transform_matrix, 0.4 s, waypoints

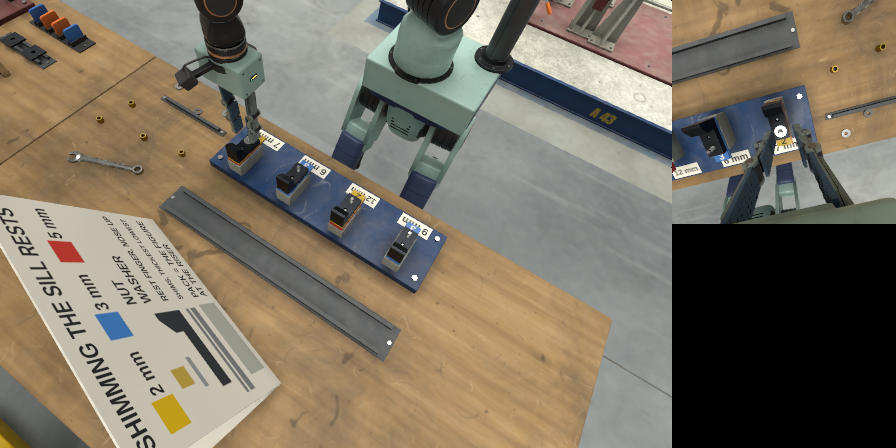R 394 -213 109, -1 0 -100, 0 -100 0, 33. Base. Camera 752 194 689, -43 -20 -88, -55 83 8
matrix: 1.000 0.002 -0.012 0.394 0.002 -1.000 -0.002 -0.213 -0.012 0.002 -1.000 0.109; gripper: 0.033
base: 0.000 0.000 0.000

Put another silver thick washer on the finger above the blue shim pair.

matrix: 1.000 0.001 0.000 0.377 0.001 -1.000 0.001 -0.293 0.000 -0.001 -1.000 0.104
